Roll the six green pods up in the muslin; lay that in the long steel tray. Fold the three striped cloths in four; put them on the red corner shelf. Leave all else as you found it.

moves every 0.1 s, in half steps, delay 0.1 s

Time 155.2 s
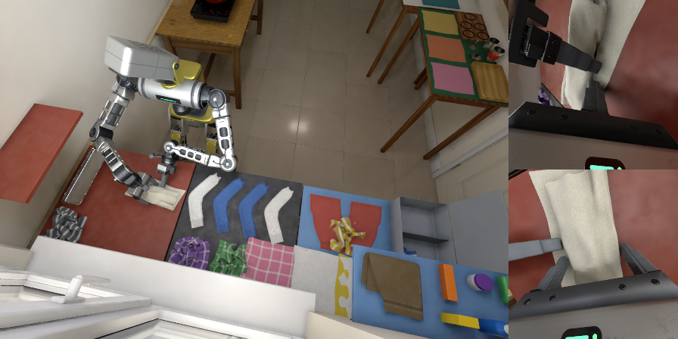C564 R378796357525596492470500405098e320754417 L390796367471567431520574564000e476768389

L500504500
hold
L500504500
L500506500
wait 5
R500498498500500502494
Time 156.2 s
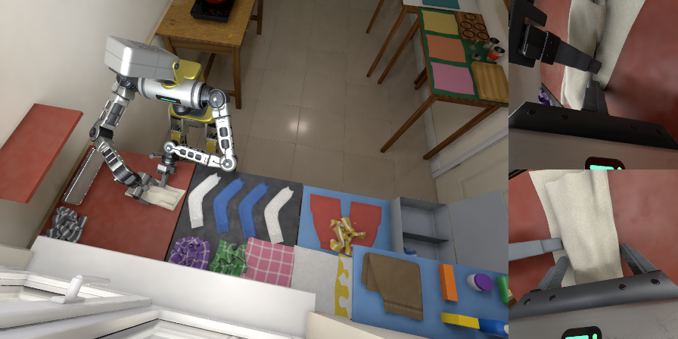C564 R378796357525596492470500405098e320754417 L390796367471566431520575563000e476769389

R498498496500500502489
R498500494
R498500494500500498493 L500506500502500500500
R500498494
R498500494500500500493
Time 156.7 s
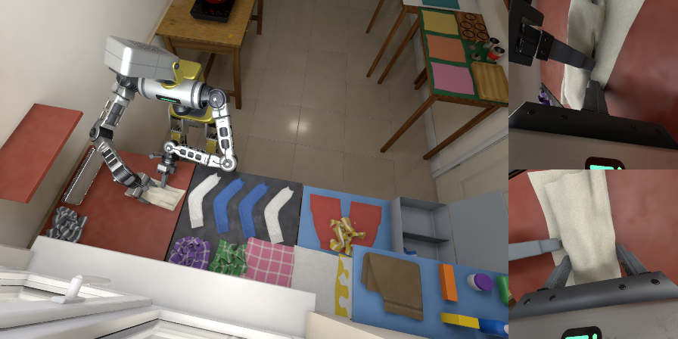C564 R378796356525597492470500405081e321754417 L390796367471566431520575563000e476769389

R498500494
R498502494500500500495
R500502494
R500504494500500500490
R498504494
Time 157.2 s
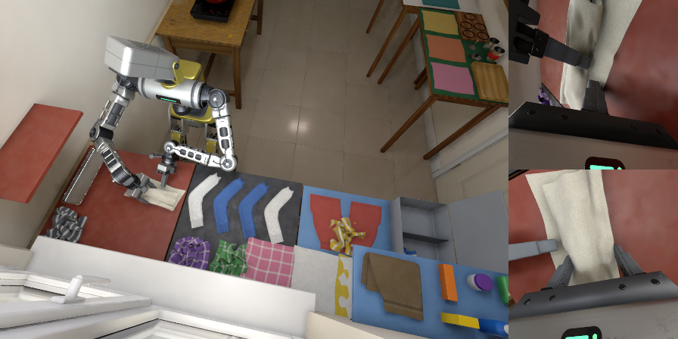C564 R377796354525596492470500405065e321754416 L390796367471566431520575563000e476769389

R498504494500500502497
R498500494
R498500494500500500493
R498500494
R498504494500500500490
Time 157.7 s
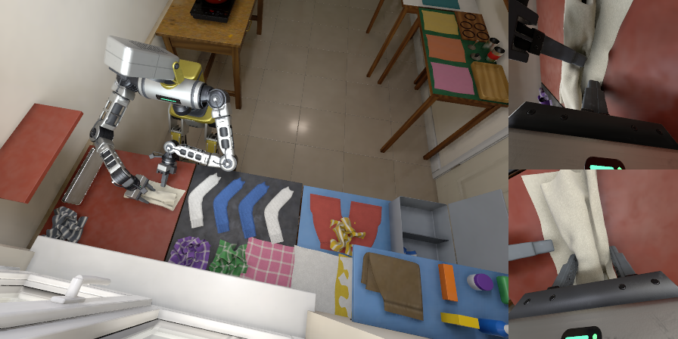C564 R377796353525597492470500405058e322753415 L390796367471566431520575563000e476769389

R499502492500500500490
R497502492
R497502492
R495502492498500500490
R497502492
